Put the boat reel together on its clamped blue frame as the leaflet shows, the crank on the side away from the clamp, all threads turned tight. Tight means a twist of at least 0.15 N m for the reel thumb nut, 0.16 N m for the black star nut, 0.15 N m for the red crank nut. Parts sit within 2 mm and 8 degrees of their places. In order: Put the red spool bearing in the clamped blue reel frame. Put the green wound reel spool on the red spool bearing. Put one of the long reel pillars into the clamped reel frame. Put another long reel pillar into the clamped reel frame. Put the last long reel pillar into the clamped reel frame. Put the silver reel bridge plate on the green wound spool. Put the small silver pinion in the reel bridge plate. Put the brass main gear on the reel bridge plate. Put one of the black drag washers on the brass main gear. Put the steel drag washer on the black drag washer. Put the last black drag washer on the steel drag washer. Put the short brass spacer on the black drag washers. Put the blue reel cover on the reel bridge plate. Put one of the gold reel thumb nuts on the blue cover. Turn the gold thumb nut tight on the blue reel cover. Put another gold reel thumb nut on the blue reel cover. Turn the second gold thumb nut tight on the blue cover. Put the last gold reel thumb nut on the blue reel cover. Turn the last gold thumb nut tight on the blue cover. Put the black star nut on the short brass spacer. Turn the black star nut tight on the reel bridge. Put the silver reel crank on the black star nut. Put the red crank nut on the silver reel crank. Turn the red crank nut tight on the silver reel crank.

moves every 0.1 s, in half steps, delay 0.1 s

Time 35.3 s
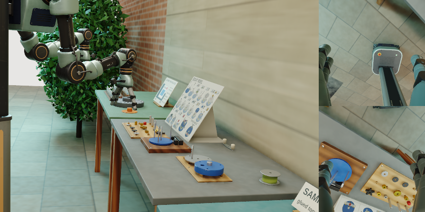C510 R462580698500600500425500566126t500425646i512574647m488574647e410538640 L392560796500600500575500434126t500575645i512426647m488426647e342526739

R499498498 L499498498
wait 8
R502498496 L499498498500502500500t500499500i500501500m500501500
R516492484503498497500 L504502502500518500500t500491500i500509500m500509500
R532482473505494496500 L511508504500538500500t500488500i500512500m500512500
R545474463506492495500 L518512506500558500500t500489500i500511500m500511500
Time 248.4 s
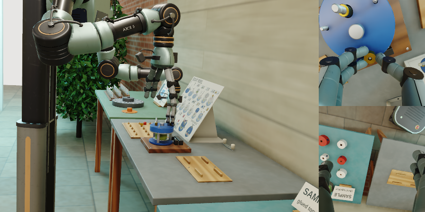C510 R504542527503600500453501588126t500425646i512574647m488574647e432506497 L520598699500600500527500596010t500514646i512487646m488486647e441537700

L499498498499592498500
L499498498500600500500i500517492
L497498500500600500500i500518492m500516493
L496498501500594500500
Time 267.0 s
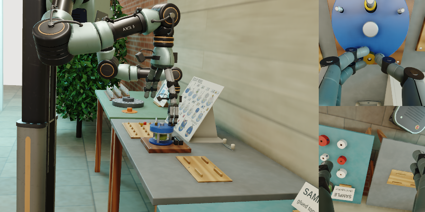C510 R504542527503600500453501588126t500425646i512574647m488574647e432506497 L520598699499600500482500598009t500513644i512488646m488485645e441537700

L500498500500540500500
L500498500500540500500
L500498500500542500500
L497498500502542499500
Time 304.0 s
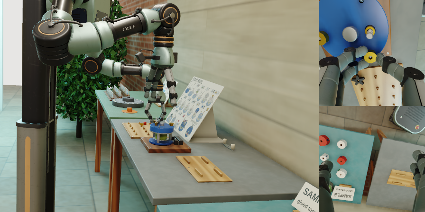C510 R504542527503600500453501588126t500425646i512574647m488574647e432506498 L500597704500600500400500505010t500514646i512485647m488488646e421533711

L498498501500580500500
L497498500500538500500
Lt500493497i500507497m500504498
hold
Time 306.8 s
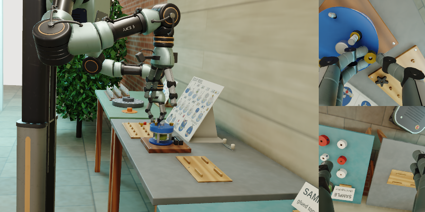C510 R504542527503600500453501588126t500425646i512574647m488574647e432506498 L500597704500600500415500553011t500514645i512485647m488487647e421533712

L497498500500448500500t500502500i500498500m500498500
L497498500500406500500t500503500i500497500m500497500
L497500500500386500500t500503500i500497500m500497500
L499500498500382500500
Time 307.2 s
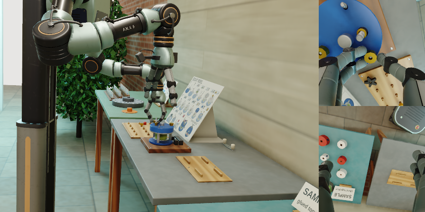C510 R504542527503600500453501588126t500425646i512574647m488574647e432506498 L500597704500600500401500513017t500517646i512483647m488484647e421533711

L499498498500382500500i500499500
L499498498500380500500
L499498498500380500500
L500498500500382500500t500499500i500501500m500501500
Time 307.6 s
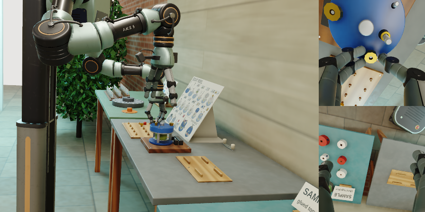C510 R504542527503600500453501588126t500425646i512574647m488574647e432506498 L500597703500600500425500434020t500519646i512482647m488482647e421533711

L500498500500418500500t500495500i500506500m500506500
L498500501502468499500
L498500501502530499500t500495500i500506500m500506500
L497498503500582500500t500500499i500501500m500506500
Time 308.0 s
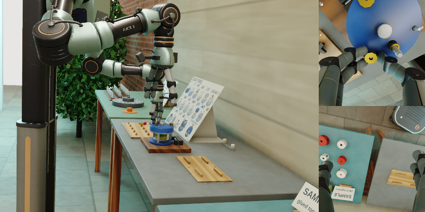C510 R504542527503600500453501588126t500425646i512574647m488574647e432506498 L500597703500600500459500409014t500517646i512485647m488486647e421534711

L497500503498608501500t500496498i500503498m500502498
L497500503499618498500t500492497i500506498m500504498
L498498501499618498500t500490496i500509496m500504497
L498498501500620500500
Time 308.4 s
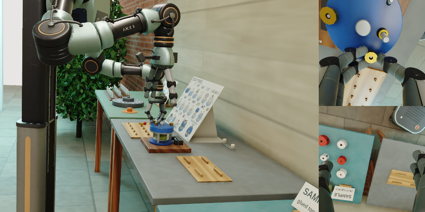C510 R504542527503600500453501588126t500425646i512574647m488574647e432506498 L500598704500600500408500461011t500515645i512485647m488488646e421533711

L498498501500620500500m500505498
L498498501500618500500t500492497
L498498501500604500500t500495498i500506498m500503499
Lt500499500i500501500m500501500
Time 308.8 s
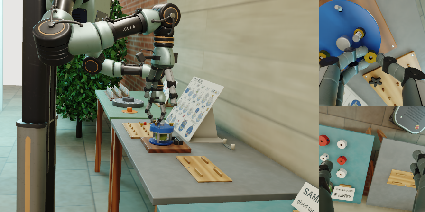C510 R504542527503600500453501588126t500425646i512574647m488574647e432506498 L500598704500600500410500543010t500515645i512485647m488489646e421533712

L497498500500496500500t500501500i500499500m500499500
L496498498500438500500t500502500i500498500m500497500
L496498498500400500500t500503500i500497500m500497500
L496498498500384500500
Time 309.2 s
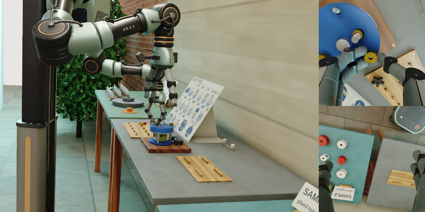C510 R504542527503600500453501588126t500425646i512574647m488574647e432506497 L500598704500600500405500530015t500517645i512484647m488486647e421533712

L499498498500382500500
L499500498500382500500
L500500500500382500500
L500498500500380500500m500498500
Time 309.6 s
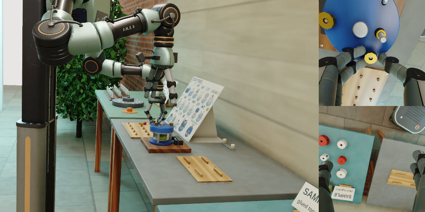C510 R504542527503600500453501588126t500425646i512574647m488574647e432506498 L500598703500600500414500448018t500519645i512482647m488485647e421533711

L500498500500386500500t500497500i500504499m500503500
L500498500500424500500t500495500i500506499m500505500
L498498501500482500500t500495500
L498498501502542499500t500500499i500505500m500502500
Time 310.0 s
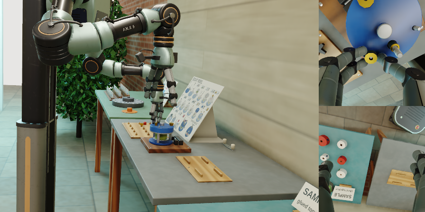C510 R504542527503600500453501588126t500425646i512574647m488574647e432506498 L500597703499600500462500407014t500516646i512485646m488486647e422534711

L497500503500588500500t500498499i500501500m500502499
L497500503500614500500t500494497i500503498m500504498
L497498503500620500500t500490497i500505498m500506498
L497498503499618498500t500490497i500506498m500506498
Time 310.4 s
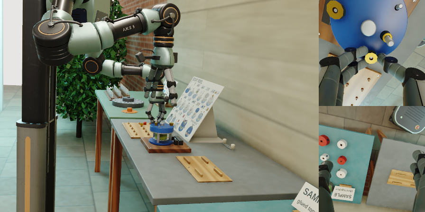C510 R504542527503600500453501588126t500425646i512574647m488574647e432506498 L500598703500600500415500447012t500516645i512486646m488488647e421534711

L497498503500618500500i500506498
L498498504500618500500
L498498504500616500500
L498498504500594500500t500495499i500504499m500504499
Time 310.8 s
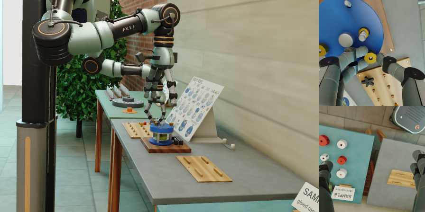C510 R504542527503600500453501588126t500425646i512574647m488574647e432506498 L500598704500600500404500527011t500515645i512486647m488487647e421533711

L498498501500544500500t500499500i500501500m500501500
L498498501500482500500t500502500i500499500m500499500
L497500500500428500500t500503500i500497500m500497500
L497500500500396500500t500503499i500496499m500497499
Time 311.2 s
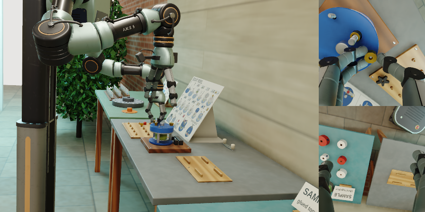C510 R504542527503600500453501588126t500425646i512574647m488574647e432506498 L500597704500600500410500543014t500516646i512485647m488486647e421533712

L497500500500384500500i500497500
L499498498500382500500
L499498498500380500500m500498500
L499498498500382500500i500501500
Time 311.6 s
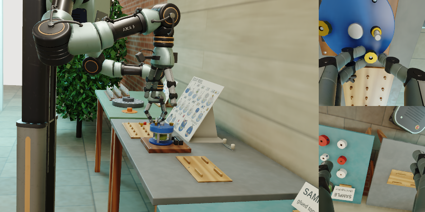C510 R504542527503600500453501588126t500425646i512574647m488574647e432506498 L500598703500600500407500463019t500519645i512481647m488484646e421533711

L499498498500384500500i500501500
L500498500499392498500t500497500i500505500m500504500
L500500500499438498500t500496500i500505500m500505500
L498500501500492500500i500506500
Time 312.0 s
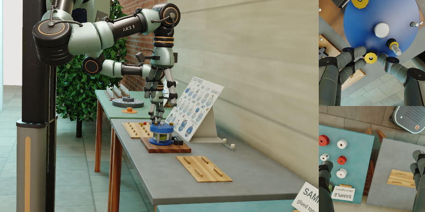C510 R504542527503600500453501588126t500425646i512574647m488574647e432506498 L500597703500600500460500408017t500518645i512484647m488484647e421534711

L498498501500552500500t500501500i500506500m500505500
L497498503500594500500t500499499i500502499m500501499
L497500503500614500500t500495498i500504498m500503498
L496500501500620500500t500491497i500505497m500504498
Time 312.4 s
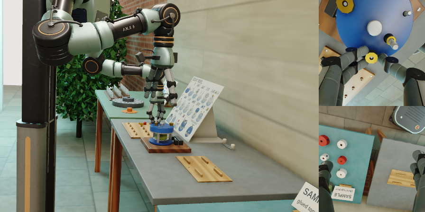C510 R504542527503600500453501588126t500425646i512574647m488574647e432506498 L500598703500600500425500433014t500517645i512486647m488487646e421533711

L496498501500616500500t500491497i500507497
L497498503500620500500
L498498504500618500500m500505498
L498498504500616500500
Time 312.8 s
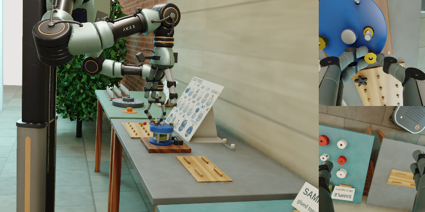C510 R504542527503600500453501588126t500425646i512574647m488574647e432506498 L500598704500600500401500511011t500515645i512486647m488487646e421533711

L498498501500588500500i500508497
L498498501500546500500
hold
hold
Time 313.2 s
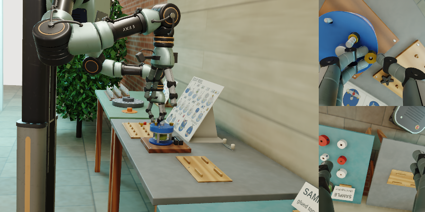C510 R504542527503600500453501588126t500425646i512574647m488574647e432506497 L500598704500600500419500558011t500515645i512486647m488487646e421533711

hold
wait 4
L496496501500492500500t500495498i500506498m500503499
L496496501500478500500t500499500i500502500m500501500
L497498500500442500500t500501500i500499500m500499500
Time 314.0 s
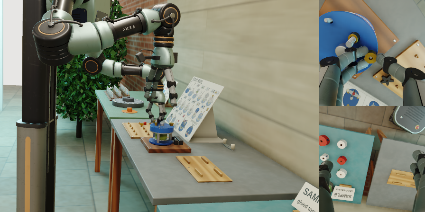C510 R504542527503600500453501588126t500425646i512574647m488574647e432506497 L500598704500600500417500556011t500515645i512486647m488487646e421533711

L497498500500406500500t500503500i500498500m500498500
L497498500500388500500i500498500
L497498500500382500500i500498500
L499498498500384500500t500499500
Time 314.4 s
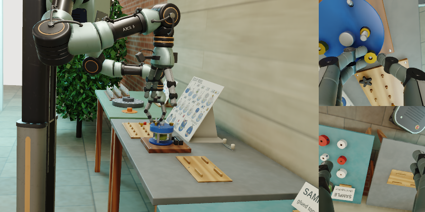C510 R504542527503600500453501588126t500425646i512574647m488574647e432506497 L500597704499600500400499502016t500518645i512484647m488484647e421533711

L500498500500380497500t500499500
L500498500502382499500
L500500500500382500500t500501500i500502499
L499500498500418500500i500506499m500505500
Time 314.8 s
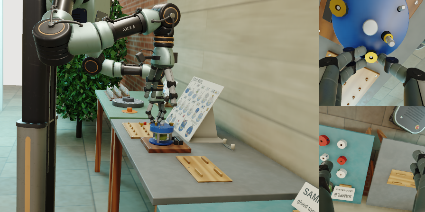C510 R504542527503600500453501588126t500425646i512574647m488574647e432506498 L500597703500600500432500427017t500517645i512483647m488484646e421533711

L500498500500468500500
L498498501500530500500i500502500
L496498501499580498500m500501499
L496498501499610498500t500496499i500503499m500502499
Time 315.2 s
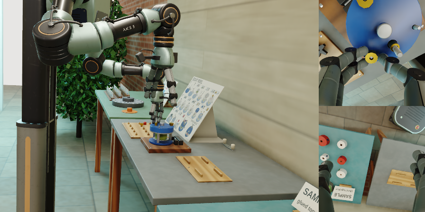C510 R504542527503600500453501588126t500425646i512574647m488574647e432506498 L500597703499600500454500411015t500519645i512486647m488487647e422534711

L497498500500620500500t500493498i500506498m500504498
L498500501500620500500t500492497i500507497m500505498
L497500503500616500500t500493498i500508497m500506498
L497498503500618500500
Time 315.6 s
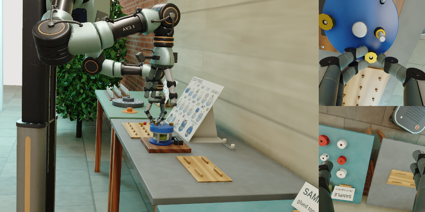C510 R504542527503600500453501588126t500425646i512574647m488574647e432506498 L500597704500600500404500472012t500516644i512486647m488488646e421533711

L497498503500618500500
L497500503500604500500t500496499i500505499m500503499
Lt500499500i500501500m500501500
L496498501500496500500t500501500i500499500m500499500
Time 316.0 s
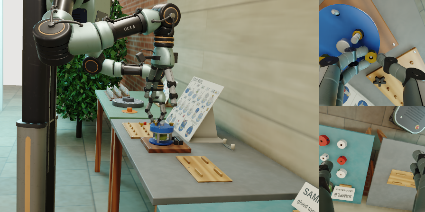C510 R504542527503600500453501588126t500425646i512574647m488574647e432506497 L500597704500600500413500549012t500516645i512486647m488489646e421533712

L497498500500438500500t500502500i500498500m500498500
L496500498500400500500
L497500500500384500500
L497498500500382500500t500499499
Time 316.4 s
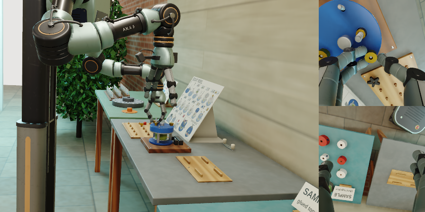C510 R504542527503600500453501588126t500425646i512574647m488574647e432506497 L500597704500600500402500520016t500518645i512484647m488486647e421533711

L499498498500384500500m500501499
L500498497500382500500
L500498500500380500500
L500498500500384500500t500501501i500504499m500499500
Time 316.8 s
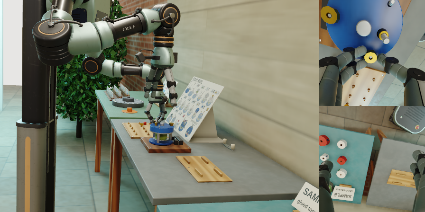C510 R504542527503600500453501588126t500425646i512574647m488574647e432506498 L500597703500600500420500440015t500517644i512483647m488486646e421534711

L500498500500426500500t500498502i500506500
L500500500499480498500
L498500501499542498500t500496501i500500499m500499501
L497498503500588500500t500498499i500502499m500501500
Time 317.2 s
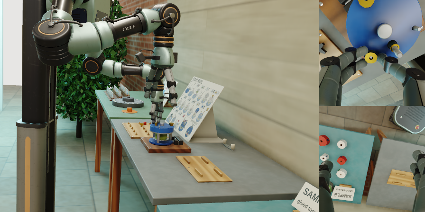C510 R504542527503600500453501588126t500425646i512574647m488574647e432506498 L500597703500600500461500408014t500517646i512486647m488485646e422534711

L497498503502612499500t500495497i500505498m500504499
L497498503500618500500t500492496i500508497m500506498
L495500504500618500500
L497498505500618500500i500508497m500506498
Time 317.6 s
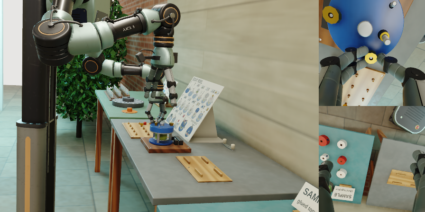C510 R504542527503600500453501588126t500425646i512574647m488574647e432506498 L500597703500600500410500456012t500516645i512487647m488486646e421533711

L497498505500618500500t500492497
L498498504500620500500m500505499
L498498504500594500500t500496498i500504499m500502499
L498498504500544500500t500499500i500501500m500501500
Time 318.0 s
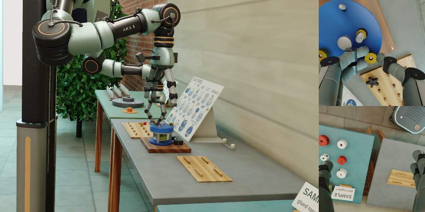C510 R504542527503600500453501588126t500425646i512574647m488574647e432506497 L500598704500600500407500537011t500515645i512487646m488487646e421533711

L497498503500482500500t500502500i500499500m500499500
L498498501500428500500t500503500i500498500m500497500
L497500500500396500500
L497500500500384500500t500501500
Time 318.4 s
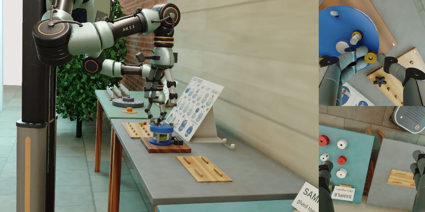C510 R504542527503600500453501588126t500425646i512574647m488574647e432506497 L500597704500600500406500535015t500517645i512485647m488485646e421533712

L497498500500380500500i500499499
L499498498500382500500
L499498498500382500500
L499500498500380500500
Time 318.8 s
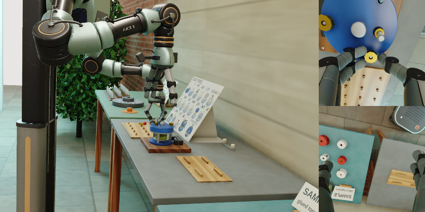C510 R504542527503600500453501588126t500425646i512574647m488574647e432506498 L500597703500600500411500454018t500518645i512484646m488483646e421533711

L500498500500392500500t500496500i500503500m500503500
L500498500500436500500i500504500m500504500
L498498501500494500500t500496500
L498500501500552500500t500501500i500499500m500504500
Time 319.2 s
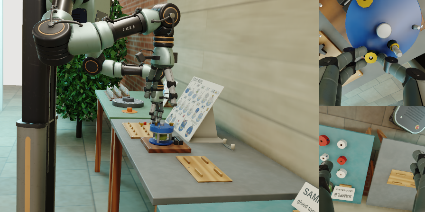C510 R504542527503600500453501588126t500425646i512574647m488574647e432506498 L500597703499600500461500408015t500517646i512485646m488485646e421534711

L497500503500594500500t500498499i500501500m500501500
L497500503499616498500t500494498i500504499m500502499
L497498503499618498500t500491497i500506498m500503499
L497498503500618500500t500491496i500507497m500504498
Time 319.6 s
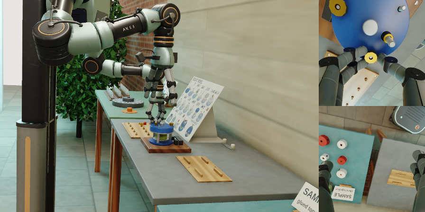C510 R504542527503600500453501588126t500425646i512574647m488574647e432506498 L500598703500600500419500442013t500516645i512485647m488487646e421533711

L498498501500618500500i500508497m500505498
L500498503500618500500t500492497
L500498503500616500500i500507498
L498498501500582500500t500496499i500503499m500502499
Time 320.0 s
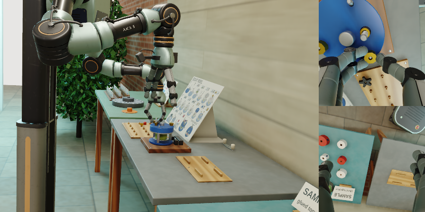C510 R504542527503600500453501588126t500425646i512574647m488574647e432506498 L500598704500600500402500522011t500515645i512485646m488487646e421533711

L498498501500532500500t500500499i500499500m500499500
L497498500500470500500t500502500i500498500m500498500
L497498500500420500500t500502500i500498500m500497500
L497498500500392500500i500498500
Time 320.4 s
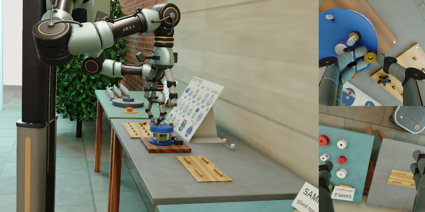C510 R504542527503600500453501588126t500425646i512574647m488574647e432506498 L500598704500600500412500547014t500516645i512484647m488486646e421533711

L497498500500382500500t500501500m500499500
L499498498500380500500
L499498498500380500500m500499500
L499500498502382499500t500501500
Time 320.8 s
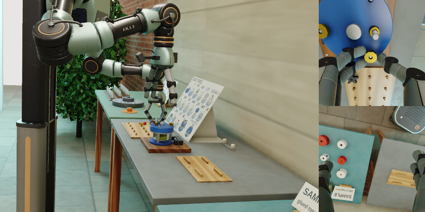C510 R504542527503600500453501588126t500425646i512574647m488574647e432506498 L500597704499600500405499469017t500517645i512482647m488484646e421533711

L499500498502382499500
L500498500500400500500t500496500i500505500m500504500
hold
L498498501500506500500i500505500
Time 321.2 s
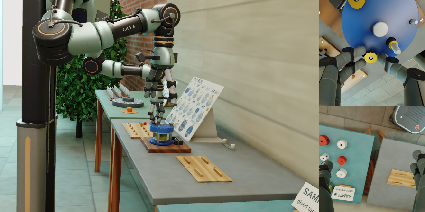C510 R504542527503600500453501588126t500425646i512574647m488574647e432506498 L500598703500600500456500410017t500518645i512483647m488484646e421534711

L498500501499564498500t500501500i500501500m500504500
L497500503499600498500t500498499i500502499m500501500
L497500503500616500500t500494498i500504498m500502499
L497498503500616500500t500491496i500507497m500504498
